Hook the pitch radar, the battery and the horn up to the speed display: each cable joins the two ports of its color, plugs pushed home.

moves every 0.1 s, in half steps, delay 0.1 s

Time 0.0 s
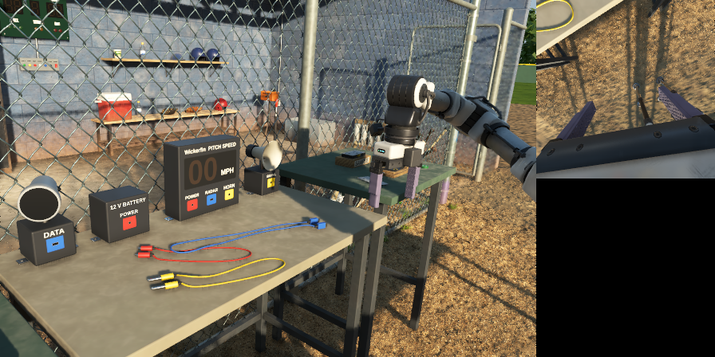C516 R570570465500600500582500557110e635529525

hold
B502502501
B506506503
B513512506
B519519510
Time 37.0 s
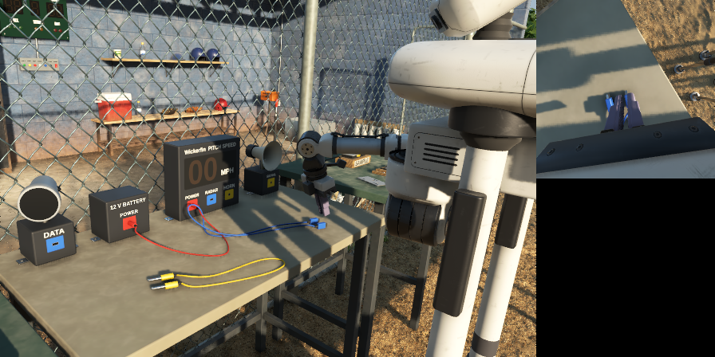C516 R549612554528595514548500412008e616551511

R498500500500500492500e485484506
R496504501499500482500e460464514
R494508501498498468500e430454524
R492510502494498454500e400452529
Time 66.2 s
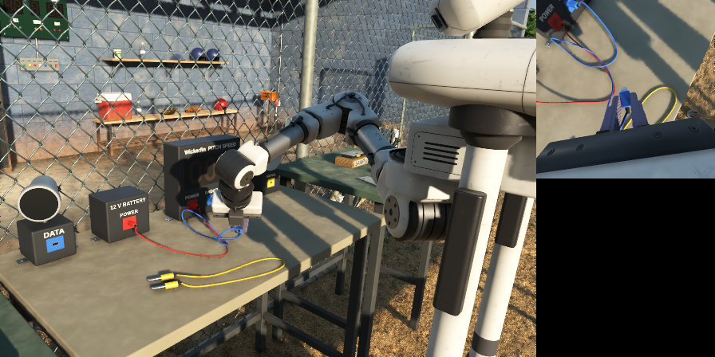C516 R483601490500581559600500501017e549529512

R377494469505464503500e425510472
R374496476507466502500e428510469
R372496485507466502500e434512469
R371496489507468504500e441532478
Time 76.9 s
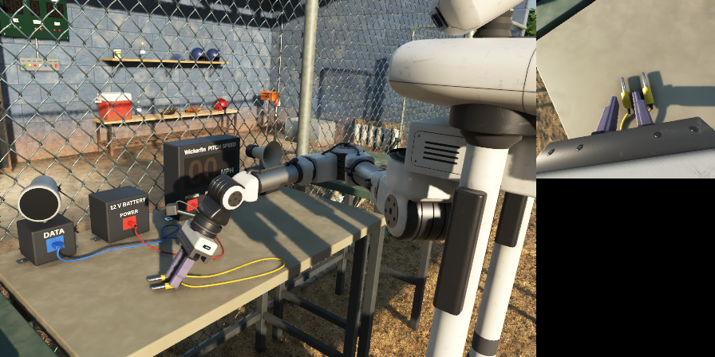C516 R451621458450583476456500590026e555563521

hold
R500502500
hold
R500500500500500500474
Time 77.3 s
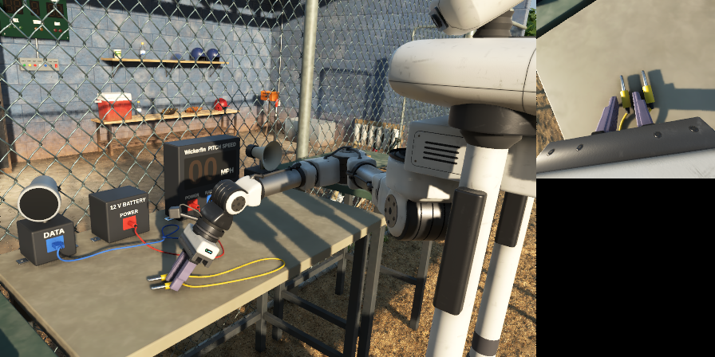C516 R451622458448582475456499590026e557565521

hold
hold
hold
hold
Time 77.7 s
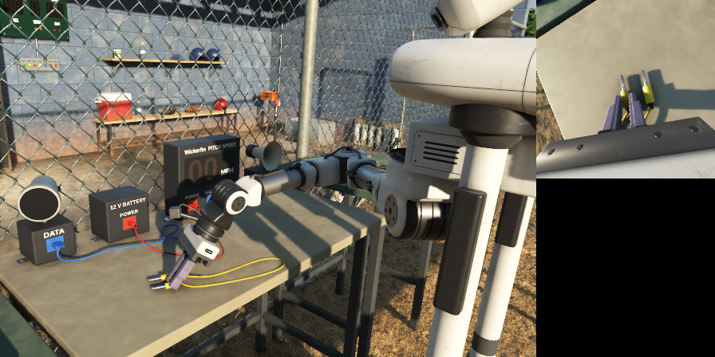C516 R451622458448582475456499590012e557565521

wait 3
R501486504500504500500
R502468510500506500500
R504446517500510500500
R507430529500514500500e523454502
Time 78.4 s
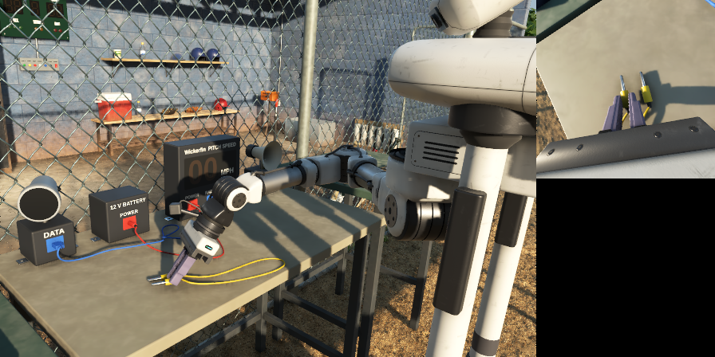C516 R451619459447582477459499591012e558564521

R514432556500522500500e540454502
R521446583500528500500e563466505
R527466607500532500500e571482503
R532480620500534498500e574486500
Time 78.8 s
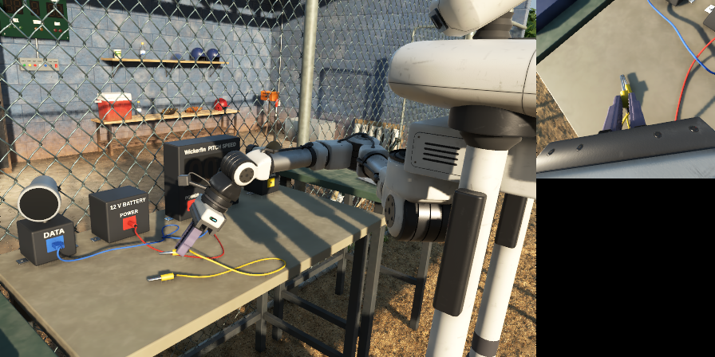C516 R455604473444582487476499597012e570555522

R533486624500536500500e574494498
R534488626500536500500e569492495
R532488626500536500500e558494493
R532488626500536500500e548494492
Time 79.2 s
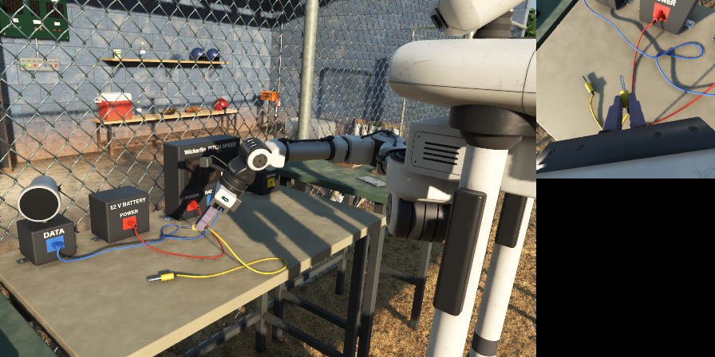C516 R461601497442582499499500600012e582554521

R533488624500536500500e541492492
R533488624502534500500e533488492
R533486624502534500500e527490493
R533488624500536500500e521494495
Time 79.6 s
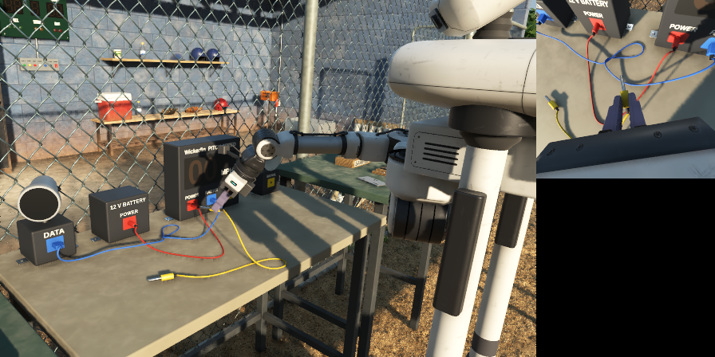C516 R469599524444582514525500597012e592552520

R536488625500536500500e516494496
R536488625500536500500e503490497
R534486626502536500500e498488499
R533486622502534500500e492492500
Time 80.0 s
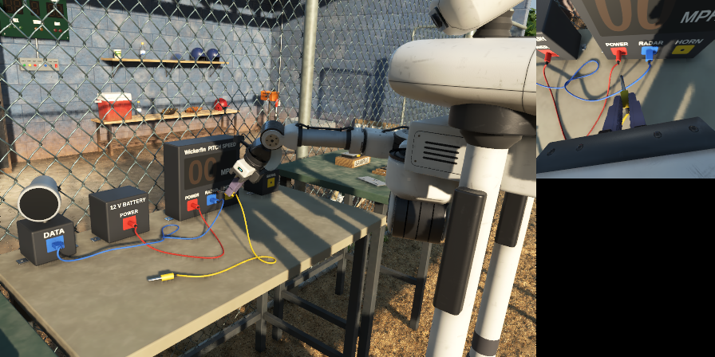C516 R476596551450582528549500587012e595550519

R530488612502528500500e488498503
R527492596500520500500e488502503
R518496570500510500500
R511498543502504500500
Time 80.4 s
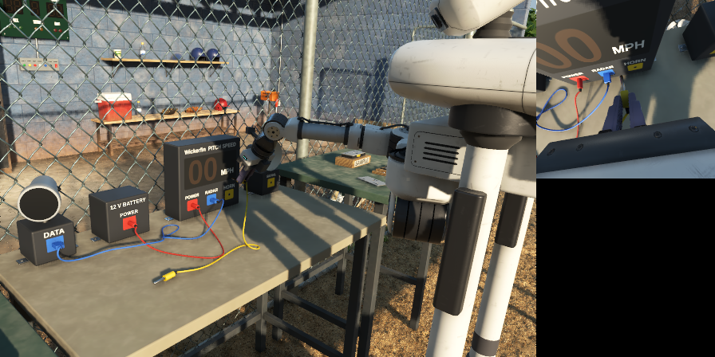C516 R483594575457582538566500575012e592550519

R505498519
hold
hold
hold
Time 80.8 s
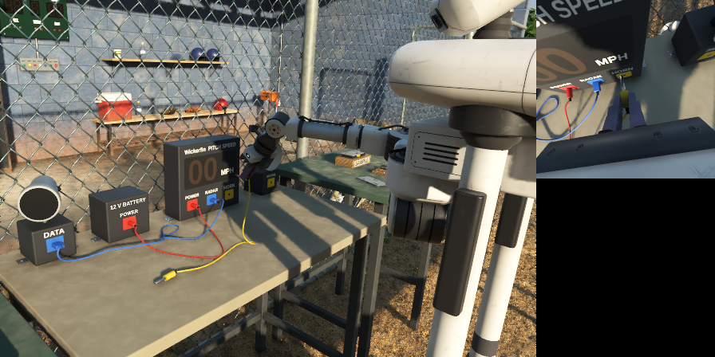C516 R485594581458582539568499574012e591551520

hold
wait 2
R498514500
R497532503
R495556505499500502500
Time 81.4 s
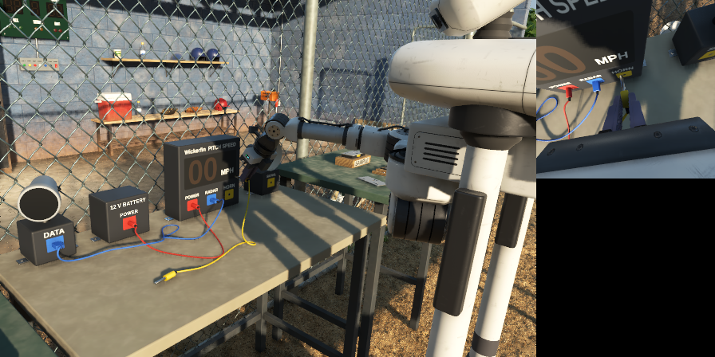C516 R485596581458582539568499574012e591551520

R494570508e493536506
R490570511e489532505
R485558514e483526504
R484538517
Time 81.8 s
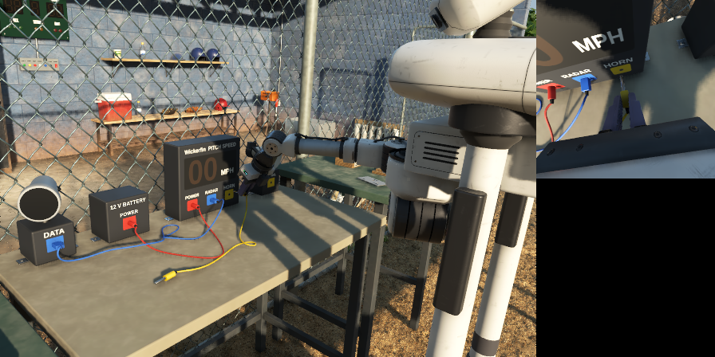C516 R483610583457582539568501574012e590558521

R482514517
R483502515
R486500512
R488500509
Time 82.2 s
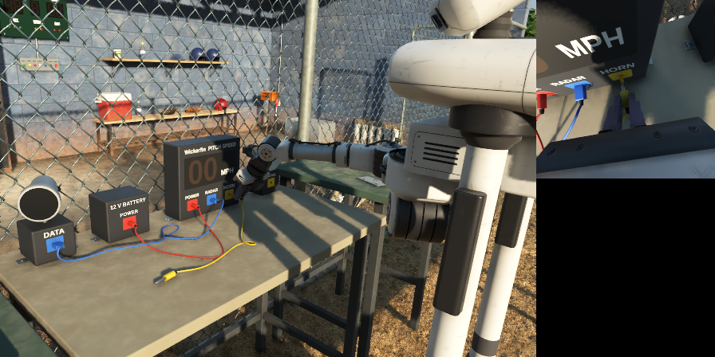C516 R479613586457582539568500574012e585561522

R490498509
hold
R499500502
hold
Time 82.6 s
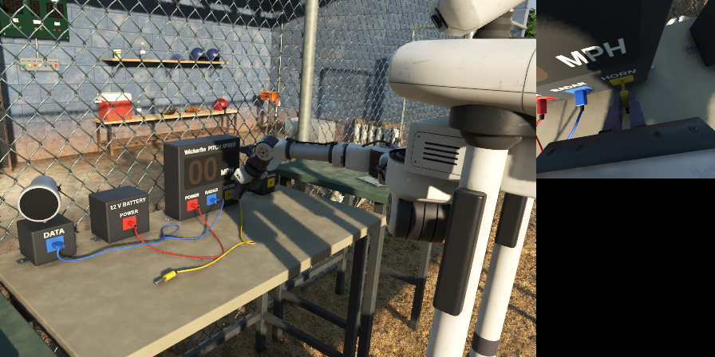C516 R478613587457582538568500574012e582562522

hold
R492500508
R485500514
R482500517
R482500517
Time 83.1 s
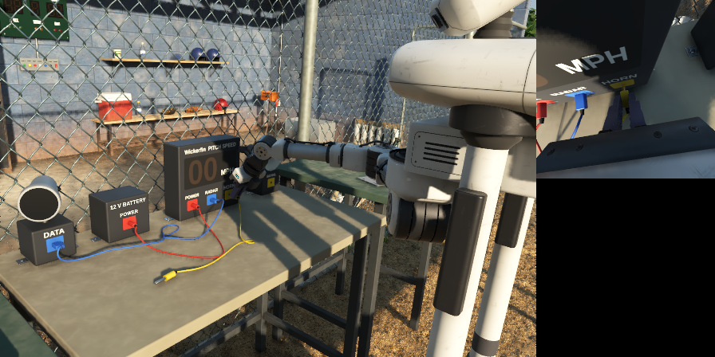C516 R476613589458582538567500574012e580562522

R480498519
R478500520503500503500
R482500517
R483500515
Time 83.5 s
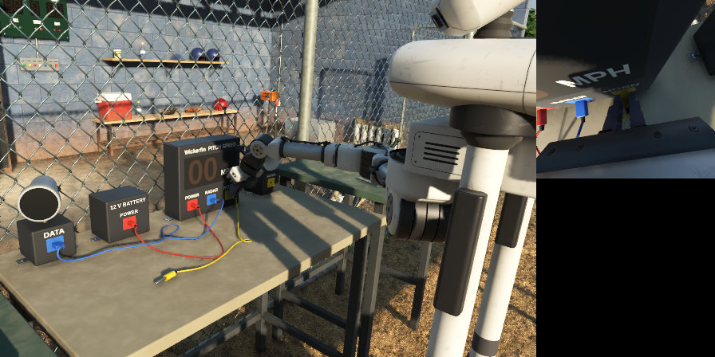C516 R474613591458583537567501574012e576563522

hold
hold
R490500511
R495500505
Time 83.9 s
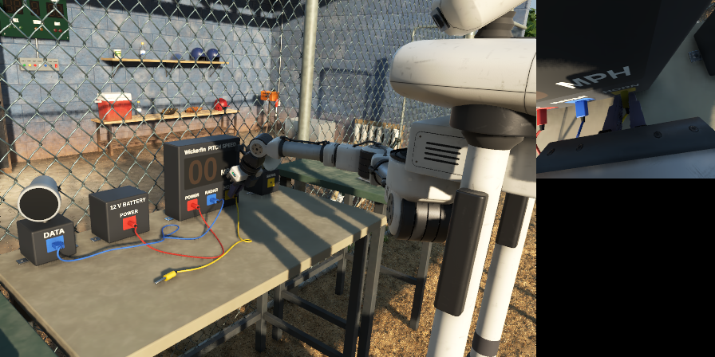C516 R474613591459583536567501574012e575563522

R500500500
R501500498e510492499
hold
hold
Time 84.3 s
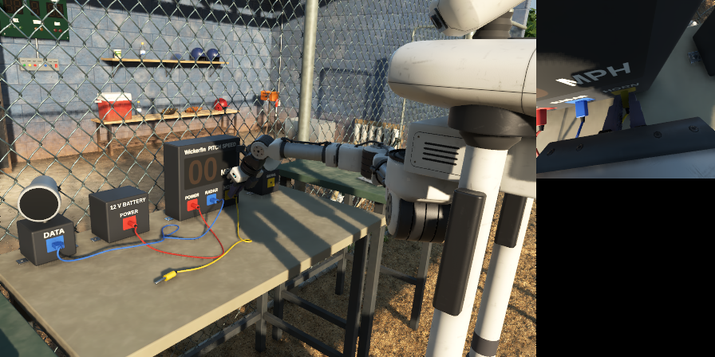C516 R474613591457582539567500574012e577562522

hold
R501500498500500500510
R501500498500500500509
hold
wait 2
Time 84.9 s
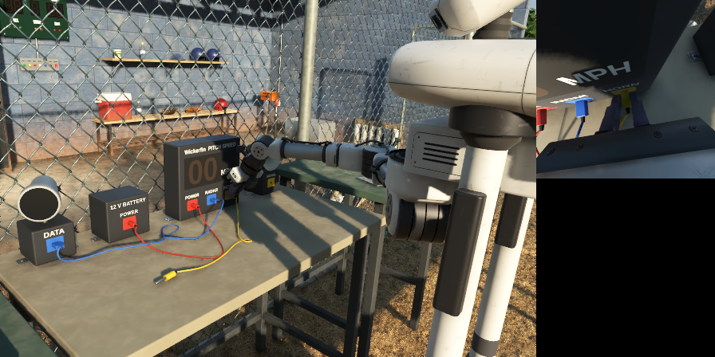C516 R474613590457582539567500574021e577562522

hold
R507490496
R519474485
R537458468
R558446446e579462486
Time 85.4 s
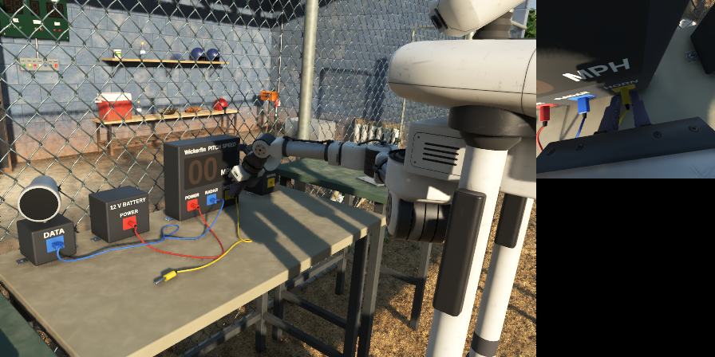C516 R476610589457582539567500574021e580560522

R575450431e594462480
R586470423e604472471
R575488431e588486472
R556496451e562492476
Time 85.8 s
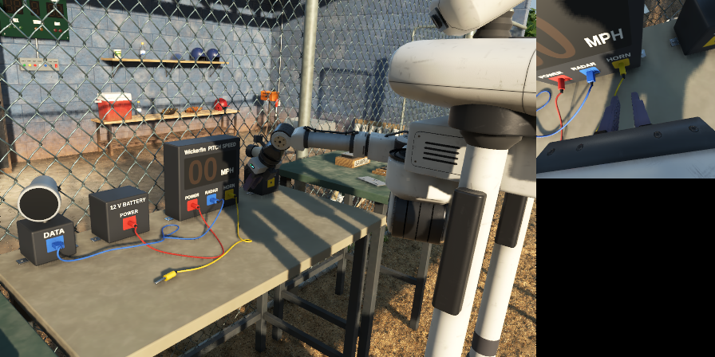C516 R491601575457581539567500574021e599553518

R532498471
hold
hold
hold
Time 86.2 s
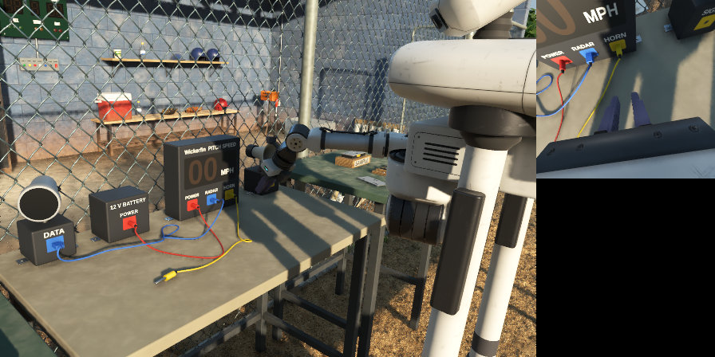C516 R499600568457581539567500574021e609552514

hold
B501500500
B510500500
B523500500
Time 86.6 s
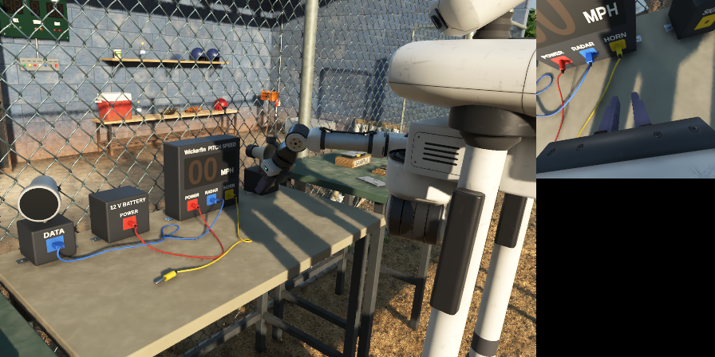C516 R498600569457581539567501574021e608552515

B534500500
B534500500
B522499500
R503496497
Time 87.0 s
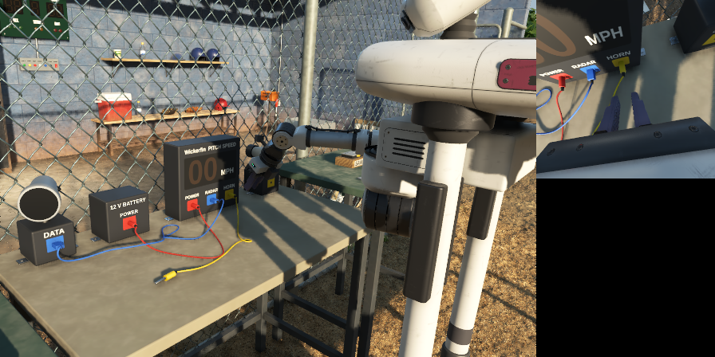C516 R488601578457582538567501574021e600552522

R505494497500500500500
hold
hold
R498502500
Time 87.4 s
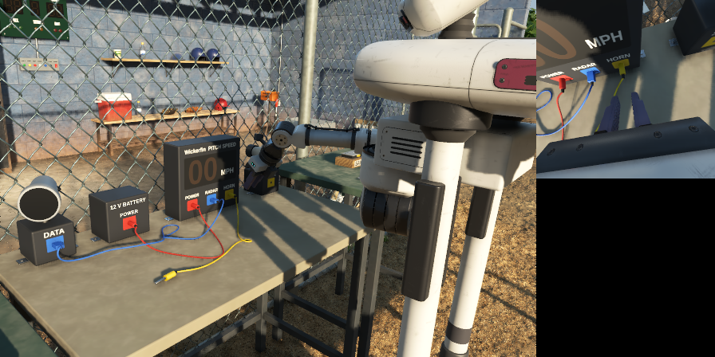C516 R489600578457582538567501574021e599552524

hold
hold
hold
R496488491500496500506
R490476478500490498500
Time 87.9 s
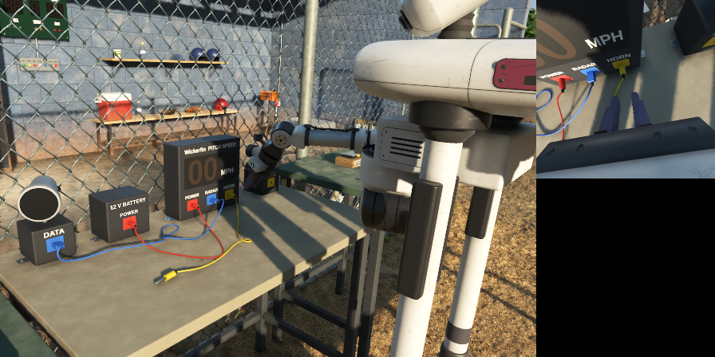C516 R489600578457582538567501574021e598552524

R479470450497478497500
R468472422497464495500e494484500
R459486397496454493500e488490503
R452502382496446491500e478502510
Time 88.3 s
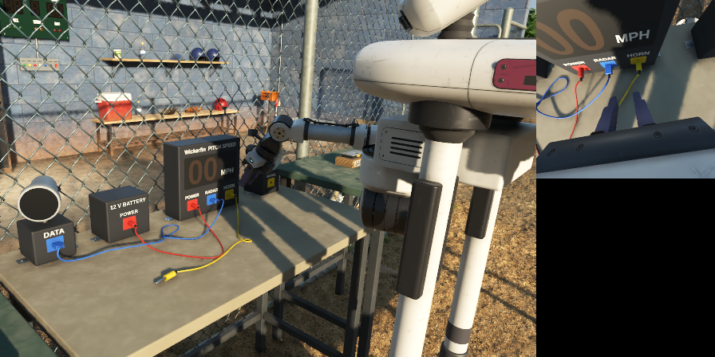C516 R484595567454583530555500584027e598550524

R450514376496444491500e469510514
R450516376498444490500e459512517
R452516378498444490500e451514519
R452516378499442488500e439508520
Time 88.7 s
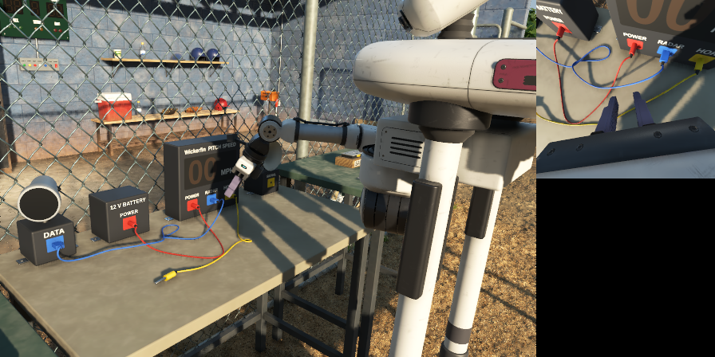C516 R474596541452587509517500599027e591551526

R452516376499442490500e428506518
R452516376501444489500e421500516
R454514377502446491500e412500512
R455514379504444491500e407500509
